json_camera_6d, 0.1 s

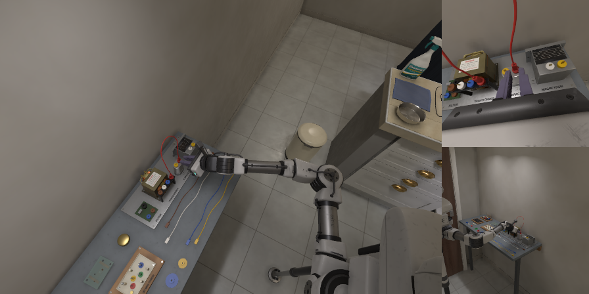R -155 57 958, -77 -4 64, 45 -74 50, 15. Base. Camera 960, 7 -54 -84
{"arm": {"position": [-0.155, 0.057, 0.958], "rotation": [-0.448, -0.676, -0.585, 0.454, -0.736, 0.502], "gripper": 0.015}, "base": [0.000, 0.000, 0.000]}

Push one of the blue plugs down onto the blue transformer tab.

{"arm": {"position": [-0.127, 0.060, 0.943], "rotation": [-0.572, -0.571, -0.589, 0.362, -0.820, 0.443], "gripper": 0.018}, "base": [0.000, 0.000, 0.000]}
